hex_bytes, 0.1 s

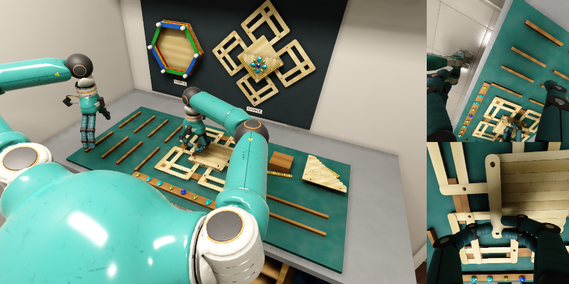R -61 653 817, 1 100 3, 91 1 -42, 12, tips 0 -17 129, 12 12 131, -12 13 130. L -385 524 743, 0 100 1, 3 -1 100, 126, tips 0 88 138, 12 -86 139, -12 -87 139. Base. Camera 1507, 1 60 80, 100 -2 0

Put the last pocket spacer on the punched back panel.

7FF80180D7E47F681CFFF800800800800800800800800800800800800800800800000800800800800800800800800800800800800
